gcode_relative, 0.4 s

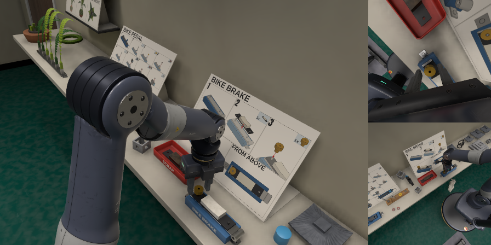R 450 2 70, 0 0 -100, 86 -51 -1, 42. Base. Camera -43 -302 702, 65 50 -57, 64 -77 6

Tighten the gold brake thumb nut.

G91 G1 X-1.0 Y-1.4 Z37.8 A-0.1 B-3.4 C-0.5 S47.9
